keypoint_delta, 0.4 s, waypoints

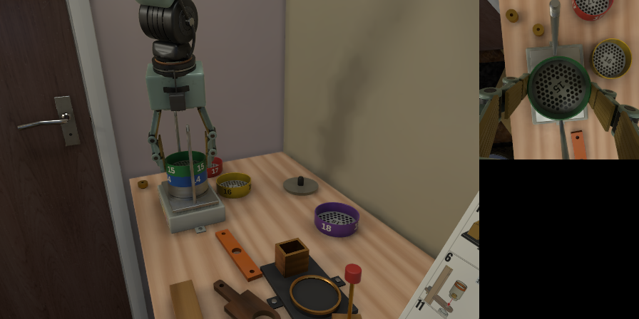R -147 326 788, -3 97 23, 99 0 15, 102. Camera 1273, -1 39 92, 100 3 0

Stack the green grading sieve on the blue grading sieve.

R500500501481500495519500500
